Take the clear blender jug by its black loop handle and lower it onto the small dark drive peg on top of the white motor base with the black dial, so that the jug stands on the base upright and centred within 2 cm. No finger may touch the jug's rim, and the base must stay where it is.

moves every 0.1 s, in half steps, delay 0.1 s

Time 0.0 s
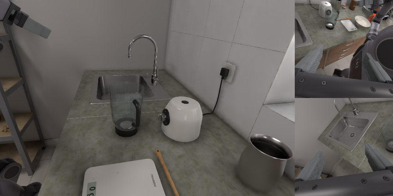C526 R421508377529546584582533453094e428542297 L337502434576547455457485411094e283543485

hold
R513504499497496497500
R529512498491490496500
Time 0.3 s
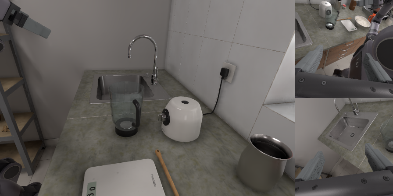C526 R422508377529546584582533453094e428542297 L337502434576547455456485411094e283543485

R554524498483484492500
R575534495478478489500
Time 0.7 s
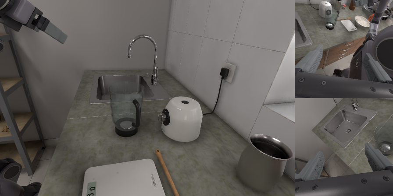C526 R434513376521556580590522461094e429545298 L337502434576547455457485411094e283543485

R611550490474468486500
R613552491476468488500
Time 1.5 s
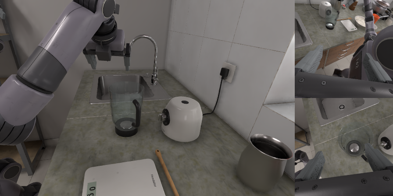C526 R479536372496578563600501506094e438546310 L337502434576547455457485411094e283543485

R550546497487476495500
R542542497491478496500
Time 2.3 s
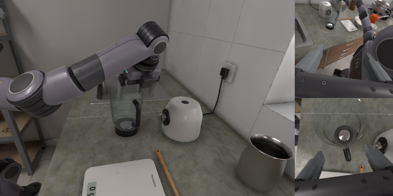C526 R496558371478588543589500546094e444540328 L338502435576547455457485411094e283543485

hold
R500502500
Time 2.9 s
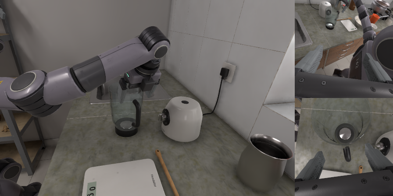C526 R495560371477588541587500549094e445540328 L337502434576547455457485411094e283543485

R510544492
R510560492
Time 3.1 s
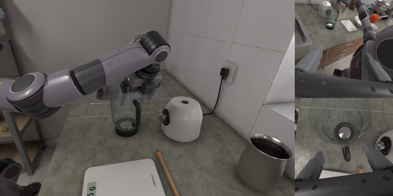C526 R496564370477588541587500549094e445541327 L337502434576547455457485411094e283543485

R507568497500498500500
R502570502
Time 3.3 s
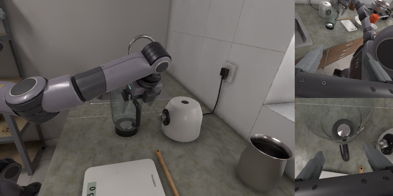C526 R497570369477588541587500549086e444543326 L337502434576547455457485411094e283543485

R498562508
R495550511
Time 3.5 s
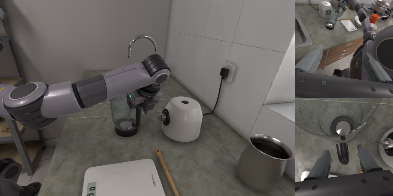C526 R497578370476588541587500550062e444545324 L337502434576547455457485411094e283543485

R493534511
R494522507
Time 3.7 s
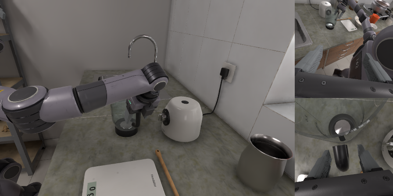C526 R497583371477588541587500550062e444547323 L337502434576547455457485411094e283543485

R497510503
R500504502
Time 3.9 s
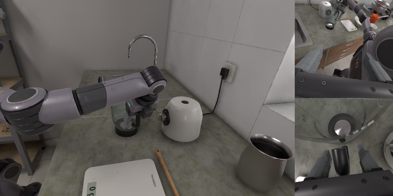C526 R496584372477588541587500550062e443547322 L337502434576547455457485411094e283543485

hold
R500500500500500500460
R500500500500500500460
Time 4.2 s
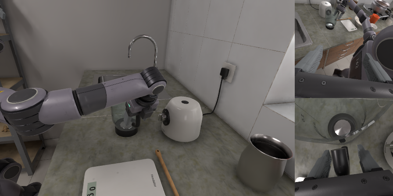C526 R496585372477588541587500550062e443548322 L337502434576547455457485411094e283543485

R500500500500500500460
R500500500500500500460
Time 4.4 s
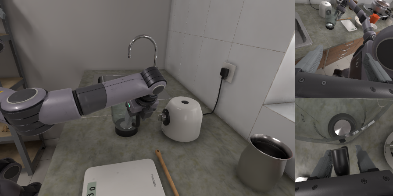C526 R496585372477588541587500550038e443548322 L337502434576547455457485411094e283543485

R500500500500500500477
hold
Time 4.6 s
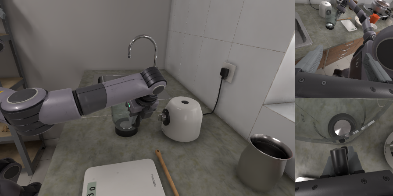C526 R496585372476588541587500550022e443548322 L337502434576547455457485411094e283543485

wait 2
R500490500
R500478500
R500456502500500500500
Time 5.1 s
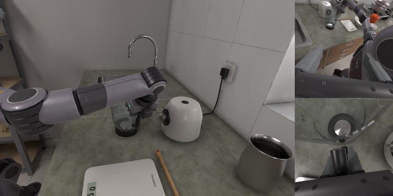C526 R496585372477588541587500550022e443548322 L337502434576547455457485411094e283543485

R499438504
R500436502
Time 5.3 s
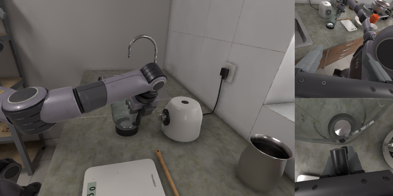C526 R496581372477589539587501550022e444547323 L338502434576548455457485411094e283543485

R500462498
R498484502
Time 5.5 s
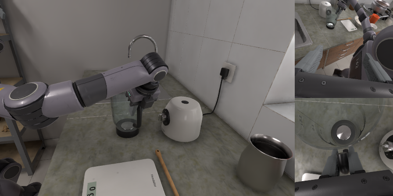C526 R496574372477588540587500549023e444545325 L337502434576547455456485411094e283543485

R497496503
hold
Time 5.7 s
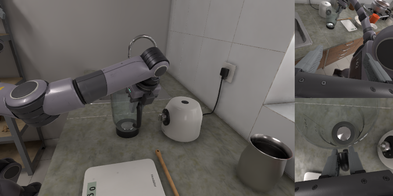C526 R496572372477588541587500549024e444544326 L337502434576547455456485411094e283543485

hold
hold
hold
